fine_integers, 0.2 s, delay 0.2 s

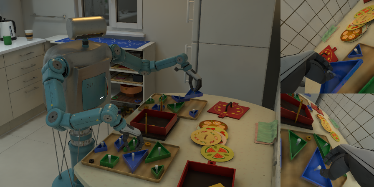R 597 -238 840, 0 0 -100, 69 72 0, 21, tips 15 28 124, 23 64 125, 6 65 125. L 532 546 889, 0 1 -100, -99 -11 0, 4, tips 16 -36 124, 24 -55 125, 7 -56 125. Base. Camera 1395 -1309 1614, -54 77 -35, 82 57 -1
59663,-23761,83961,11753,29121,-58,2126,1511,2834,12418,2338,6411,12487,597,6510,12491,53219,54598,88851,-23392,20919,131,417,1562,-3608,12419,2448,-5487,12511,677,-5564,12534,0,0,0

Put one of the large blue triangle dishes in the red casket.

59662,-23770,83948,11754,29122,-55,2142,1525,2859,12462,2340,6344,12492,597,6463,12496,52180,49772,96157,-21010,23355,45,0,1640,-4510,12093,2307,-4974,12329,635,-5048,12314,-1,-8,-1
